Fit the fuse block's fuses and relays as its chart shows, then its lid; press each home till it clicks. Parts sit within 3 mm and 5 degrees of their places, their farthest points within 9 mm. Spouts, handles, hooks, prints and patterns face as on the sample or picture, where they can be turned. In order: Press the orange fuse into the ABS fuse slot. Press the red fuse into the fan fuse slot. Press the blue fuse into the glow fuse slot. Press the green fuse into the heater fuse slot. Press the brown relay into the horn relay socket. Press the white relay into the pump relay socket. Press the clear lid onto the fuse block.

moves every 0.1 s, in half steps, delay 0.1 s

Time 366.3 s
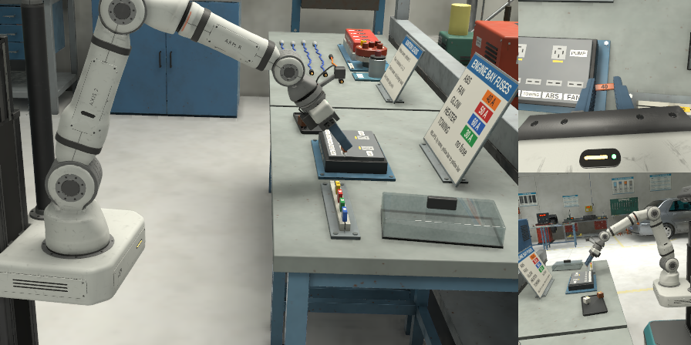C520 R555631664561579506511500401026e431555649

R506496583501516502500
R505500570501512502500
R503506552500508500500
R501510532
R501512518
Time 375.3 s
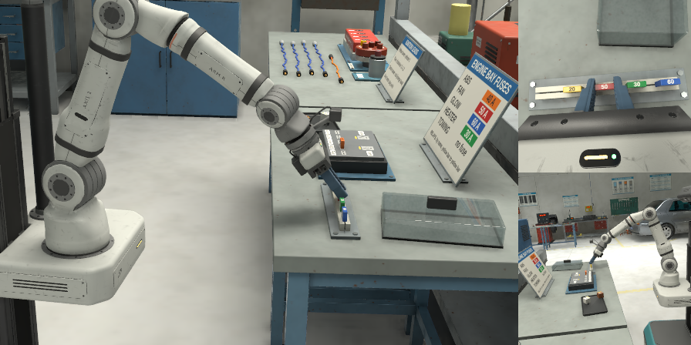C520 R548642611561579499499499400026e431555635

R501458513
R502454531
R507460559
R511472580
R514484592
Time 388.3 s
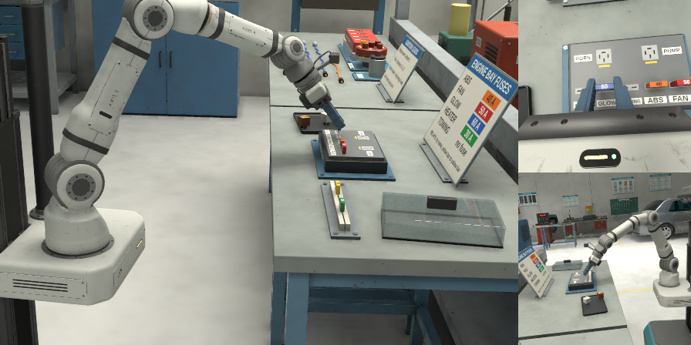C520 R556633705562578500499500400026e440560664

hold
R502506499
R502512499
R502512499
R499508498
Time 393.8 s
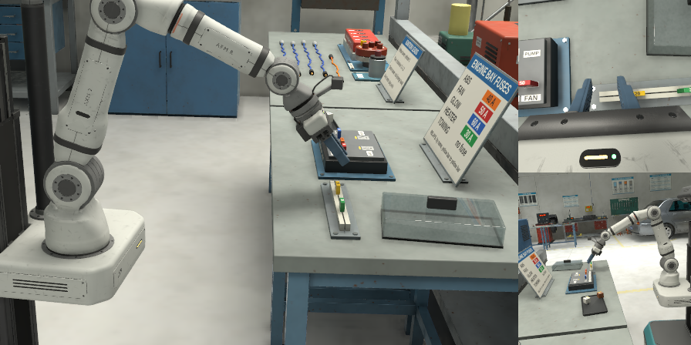C520 R551633632561579500499500400037e427553641

R492506397
R492506397
R492506402
R494508417
R495510438
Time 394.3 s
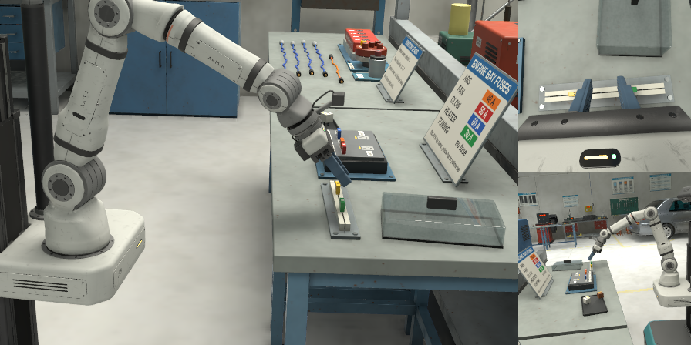C520 R549635606561579500499500400037e430554633

R497510460
R497512476
R498508489
hold
hold
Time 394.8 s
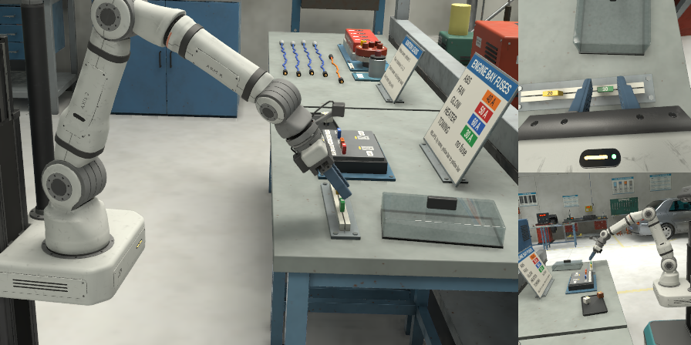C520 R548638600561579499499500400037e431555631

R500510500500498500500
R498520501
R499528498
R499526498
R500522500
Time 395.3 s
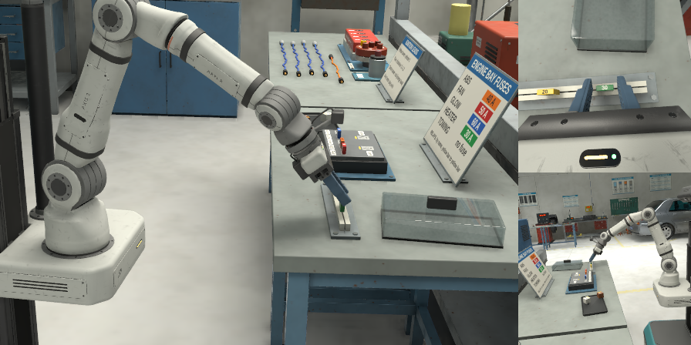C520 R548643599561579500500500400037e433556630

R500516500
hold
hold
hold
R498500501500500500463
hold
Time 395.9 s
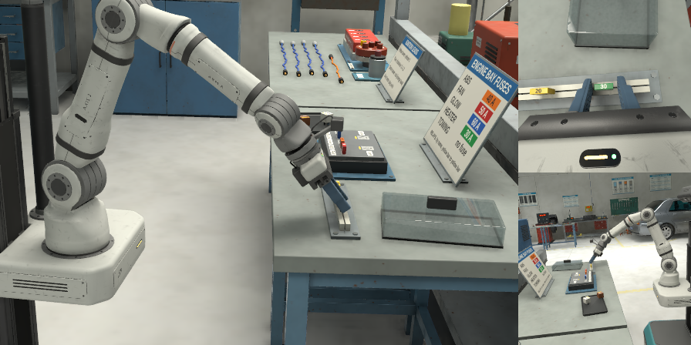C520 R548645599561579500500500400037e434556630

hold
hold
hold
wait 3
R500494500
R500486500
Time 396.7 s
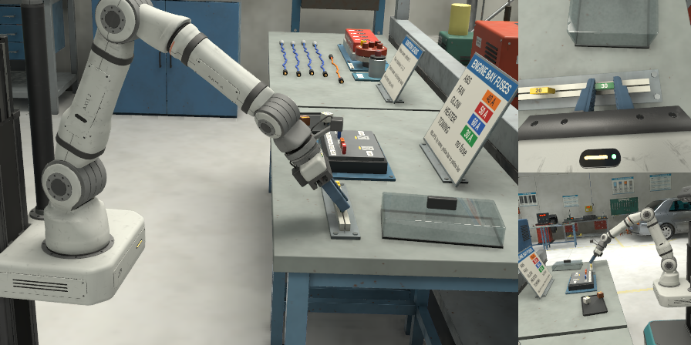C520 R548644600561579500500500400026e434556630

R500476500
R501464502
R501450506
R501440518
R502438546
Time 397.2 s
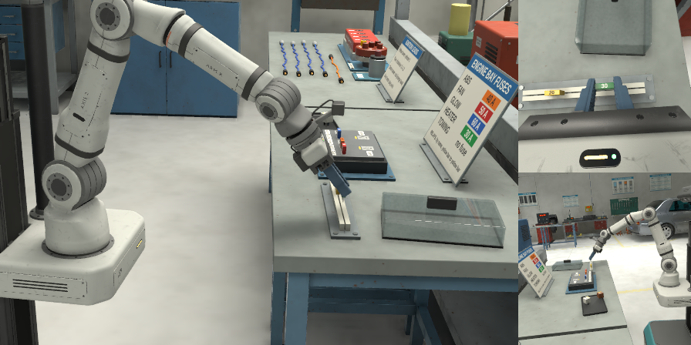C520 R548633601561579500500500400026e430554632

R504446572
R507464589
R508486598
R508498603
R506500604
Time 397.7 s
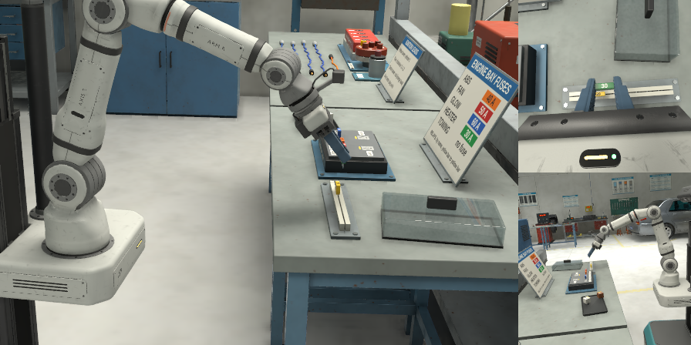C520 R550626625561579499500499400026e425553639

R506500604
R506500604
R508500603
R508500603
R508500603
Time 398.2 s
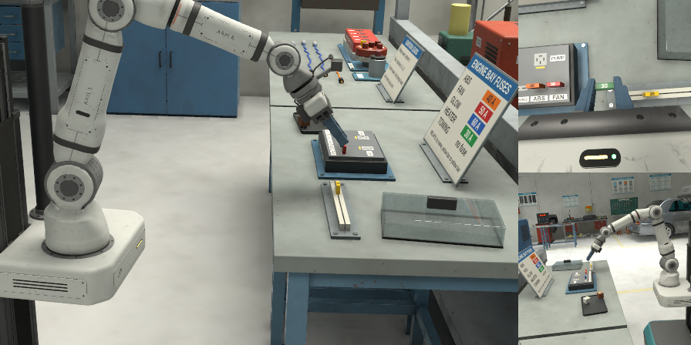C520 R552626653561579499500499400026e426553646

R506500604
R506500604
R508498603
R508500603501500502500
R508498603
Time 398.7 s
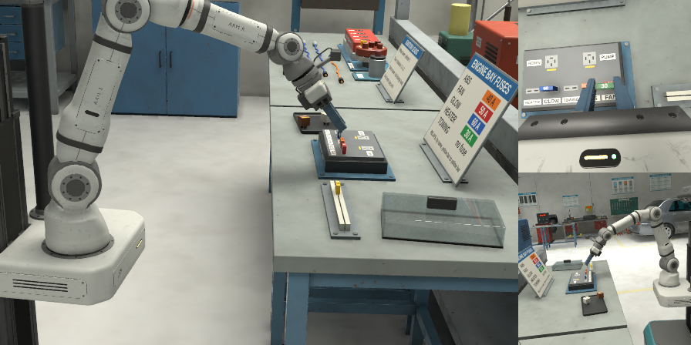C520 R554626681561579499500499400026e432555654

R508500603
R508500603
R507504601
R506508595
R505520574
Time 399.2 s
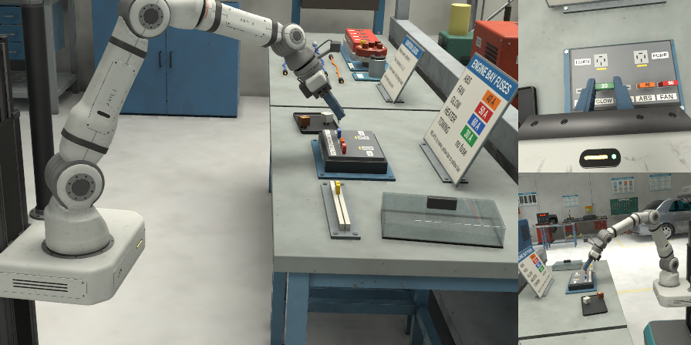C520 R556626708561579499499500400026e440560665

R505530551
R502530527
R501522509
R498512501
R500504500
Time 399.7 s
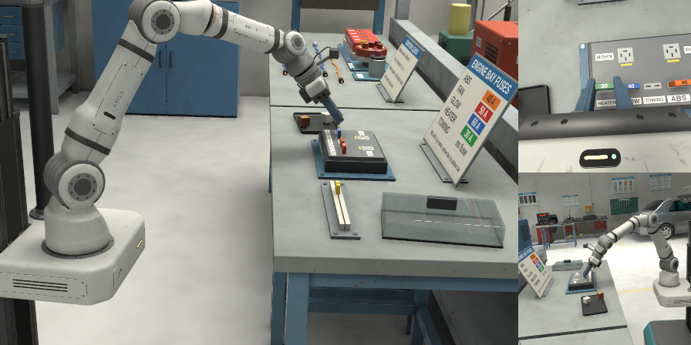C520 R557633716561579500500500400026e443563669

hold
hold
R501506497
R501514497
R502514499
R500510500
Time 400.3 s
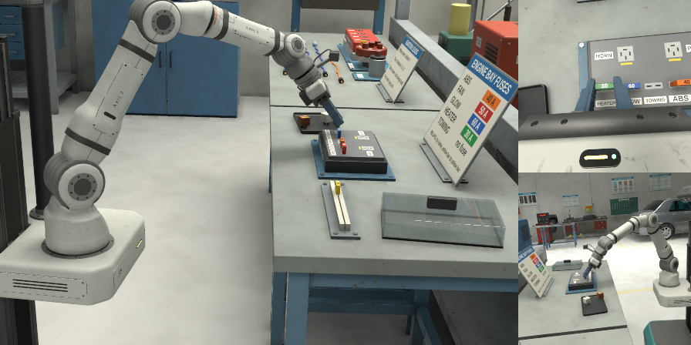C520 R557635715561579500500500400026e443563670

R500508500
R500508500
R500510500
hold
hold
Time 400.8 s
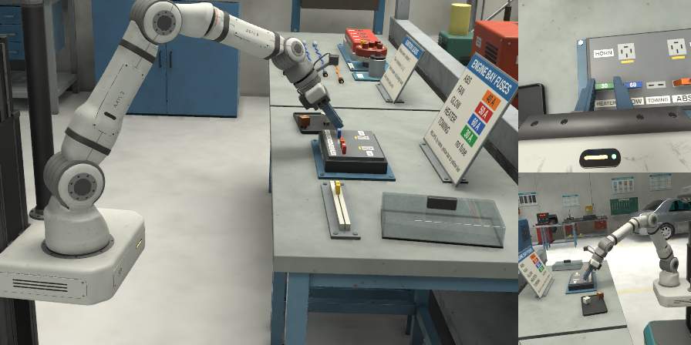C520 R557636715561579500500500400026e444563670

R502510499
R502518499
R502524499499500503500
R502528499
R502532499499500505500
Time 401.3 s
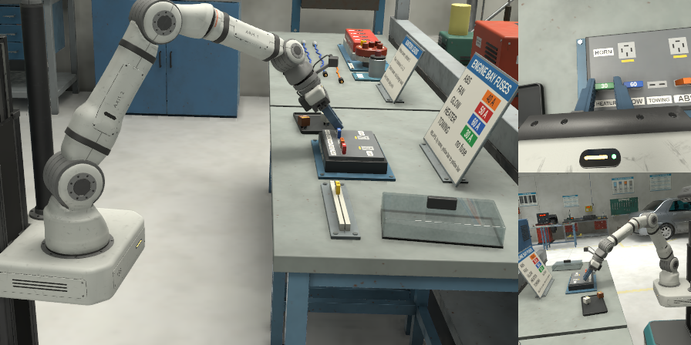C520 R557638715562579500500500400026e444564670

R502536499
R502532499
R502536499497502507500
R502536499498502508500
R502534499
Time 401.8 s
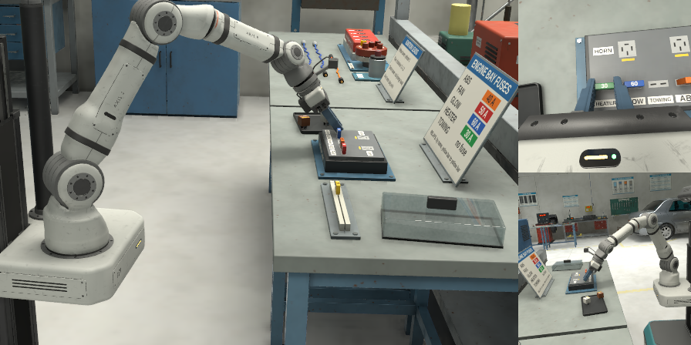C520 R557639715561579499500500400026e444564670

R502526499499500505500
R502514499499500503500
R502506499
R502498499501500502500
R502496499
hold
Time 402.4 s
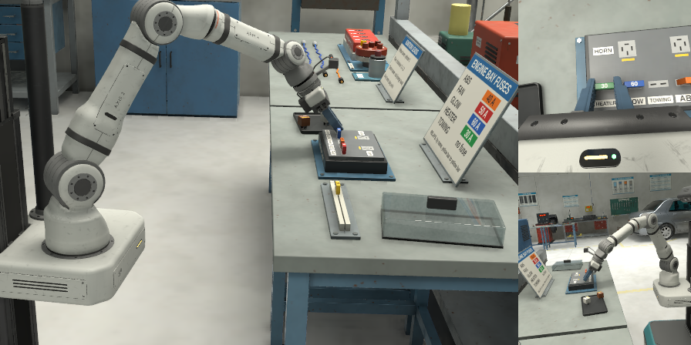C520 R557639715561579499500500400026e444564670

hold
R502496499501500497510
R502496499501500497505
hold
hold
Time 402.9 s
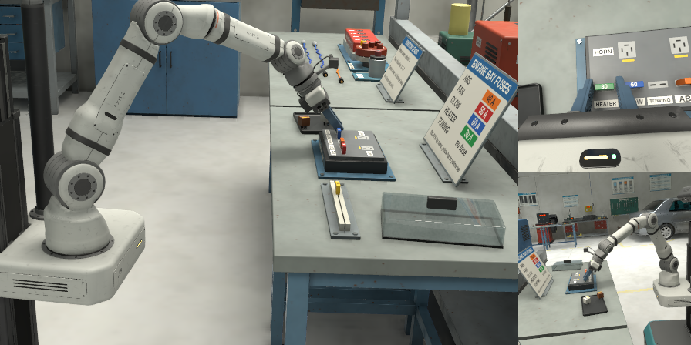C520 R557638715561579500500500400036e444564670

hold
hold
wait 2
R498492501
R498484501
R500474500
